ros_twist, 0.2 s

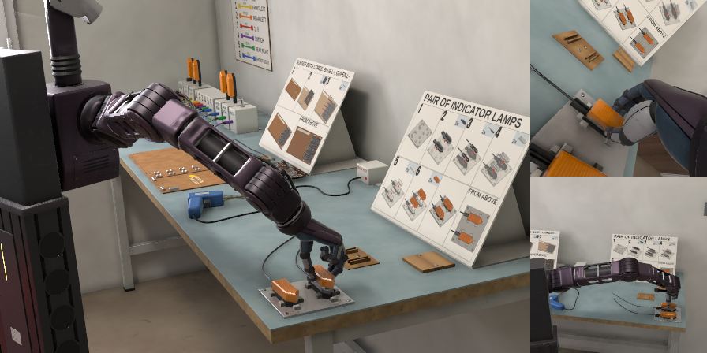R 119 -708 41, 1 -1 -100, 93 -38 1, 21, tips 13 21 104, 20 54 105, 6 54 105, -9 36 47, -18 35 43. Base. Camera -879 -1715 615, 63 73 -26, 74 -67 -7

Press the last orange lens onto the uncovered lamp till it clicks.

twist: {linear: {x: 0.003, y: 0.000, z: -0.022}, angular: {x: 0.00, y: 0.00, z: 0.00}}
gripper: {position: 0.006}
thumb: {thumb_x: 0.000, thumb_y: 0.000, thumb_z: 0.000}
index: {index_x: 0.000, index_y: 0.000, index_z: 0.000}
middle: {middle_x: 0.000, middle_y: 0.000, middle_z: 0.000}
ring: {ring_x: 0.000, ring_y: 0.000, ring_z: 0.000}
little: {little_x: 0.000, little_y: 0.000, little_z: 0.000}
cmd_vel: {linear: {x: 0.000, y: 0.000}, angular: {z: 0.00}}
